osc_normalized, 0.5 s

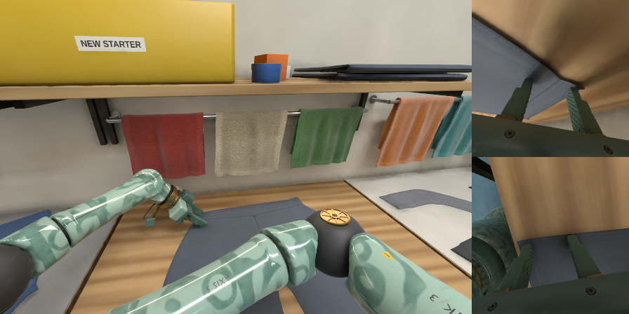R 333 138 16, -2 18 -98, 100 10 0, 48. L 733 67 18, 20 -59 -78, 96 30 2, 48. Base. Head -5 25. Camera 250 -8 461, 90 -8 -42, -9 -100 0

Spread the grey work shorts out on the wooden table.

[0.001, 0.000, -0.005, 0.000, 0.000, 0.005, 0.49, -0.002, 0.002, 0.000, 0.002, 0.014, -0.003, 0.47, 0.000, 0.000, 0.000, 0.000, 0.000]
